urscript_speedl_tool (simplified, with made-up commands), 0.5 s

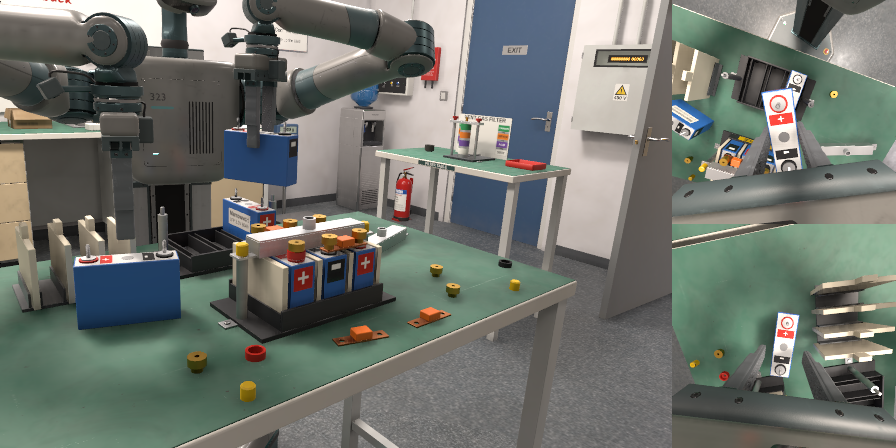R -305 224 769, 0 100 1, -38 0 93, 68. L -147 127 1089, 0 100 0, 38 1 92, 46. Base. Camera 378, 1 26 97, 100 -5 0

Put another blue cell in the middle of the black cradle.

right: speedl(in_tool([0.002, 0.000, 0.000, 0.00, 0.00, 0.00]), a=5)
right: rq_move(120)
left: speedl(in_tool([0.096, -0.056, 0.081, 0.00, 0.00, 0.66]), a=5)
left: rq_move(199)
set_base([0.000, 0.000, 0.000])
